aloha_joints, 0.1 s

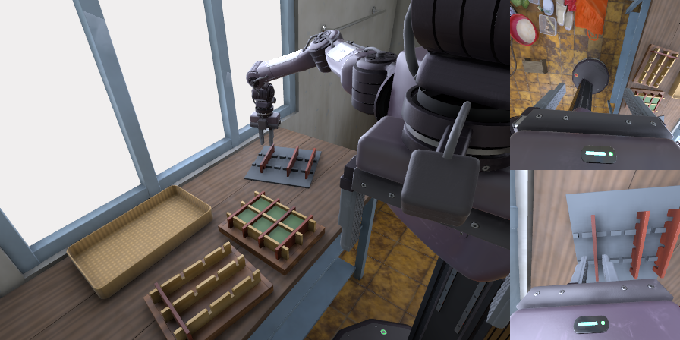R joints 86 103 -115 54 -67 17 -11, 154 -763 101, 0 0 -100, -82 57 0, 27. L joints 170 40 -116 126 -82 64 -162, 299 152 486, 0 0 -100, 53 -85 0, 110. Torso joints 729. Base. Camera 461 280 714, -19 -80 -57, -95 29 -9
[2.964, 0.692, -2.032, 2.203, -1.439, 1.110, -2.823, 1.00, 1.502, 1.791, -2.000, 0.935, -1.166, 0.305, -0.186, 0.24, 0.729, 0.000, 0.000, 0.000]

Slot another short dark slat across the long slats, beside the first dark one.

[2.965, 0.692, -2.033, 2.203, -1.440, 1.110, -2.825, 1.00, 1.485, 1.739, -2.097, 0.828, -1.098, 0.409, -0.180, 0.24, 0.729, 0.000, 0.000, 0.000]
